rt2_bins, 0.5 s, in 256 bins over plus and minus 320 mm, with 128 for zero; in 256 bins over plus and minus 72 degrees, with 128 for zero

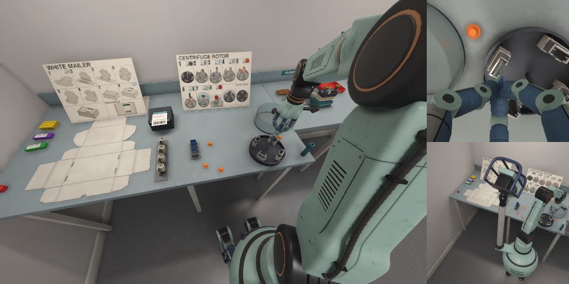R 377 -229 1002, 1 -2 -100, -57 82 -2, 0, tips 0 -7 147, 7 5 146, -6 5 146. Base. Head -17 53. Camera 45 188 1477, 57 -18 -80, -29 -96 0

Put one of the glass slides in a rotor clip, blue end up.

0 128 128 123 128 128 128 255 128 128 128 128 128 128 128 128 128 128 128 128 128 128
